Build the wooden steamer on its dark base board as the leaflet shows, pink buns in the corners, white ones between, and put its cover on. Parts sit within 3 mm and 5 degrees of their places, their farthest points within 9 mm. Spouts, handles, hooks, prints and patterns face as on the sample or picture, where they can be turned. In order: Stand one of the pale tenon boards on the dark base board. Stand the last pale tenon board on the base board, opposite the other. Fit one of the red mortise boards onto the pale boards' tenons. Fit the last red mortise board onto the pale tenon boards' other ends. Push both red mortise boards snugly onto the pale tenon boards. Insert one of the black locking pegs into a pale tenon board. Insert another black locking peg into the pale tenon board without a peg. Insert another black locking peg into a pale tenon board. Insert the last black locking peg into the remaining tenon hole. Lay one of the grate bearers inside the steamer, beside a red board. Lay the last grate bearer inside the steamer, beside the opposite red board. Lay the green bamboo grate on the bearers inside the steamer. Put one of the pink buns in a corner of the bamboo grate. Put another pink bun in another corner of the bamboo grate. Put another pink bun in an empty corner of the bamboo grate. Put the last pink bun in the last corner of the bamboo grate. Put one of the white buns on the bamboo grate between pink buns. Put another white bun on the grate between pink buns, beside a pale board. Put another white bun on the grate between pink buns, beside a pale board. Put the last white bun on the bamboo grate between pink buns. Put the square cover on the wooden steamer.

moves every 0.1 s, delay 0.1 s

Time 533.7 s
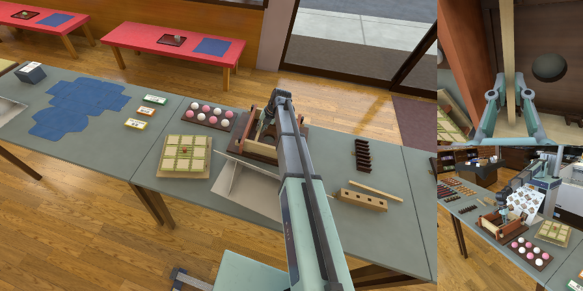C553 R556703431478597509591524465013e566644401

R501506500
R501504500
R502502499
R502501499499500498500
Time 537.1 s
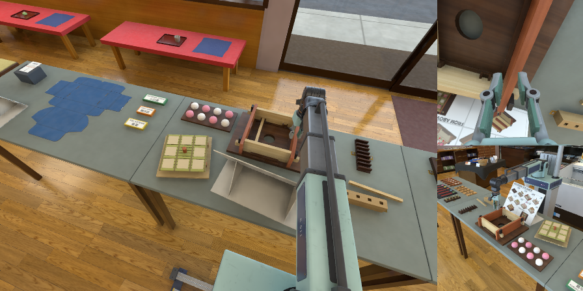C553 R595687405500600501600500504024e589629381

R575500450499470499500
R575500450500470500500
R575500450500470500500
R575500451500470500500
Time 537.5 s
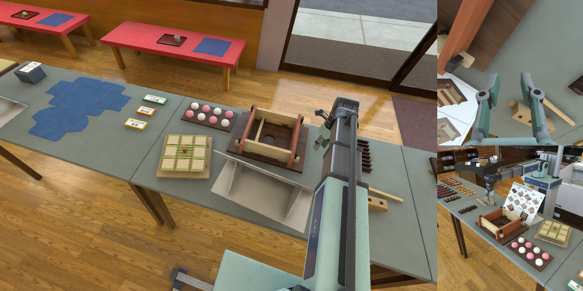C553 R619687389500600500593500537034e609629366

R575500451500469499500
R574500451500469499500
R575502451499470499500
R574505451499471499500
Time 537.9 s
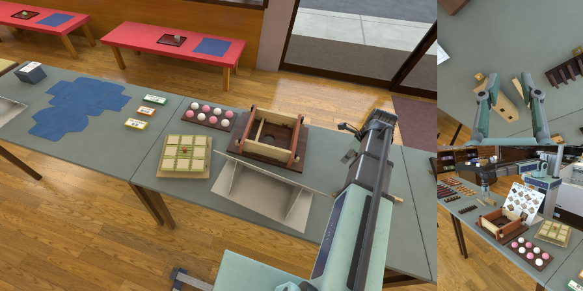C553 R643687373499600501575500566034e630629352

R572514453499473499500
R566525456500477499500
R553539465500483499500
R539549475500489499500
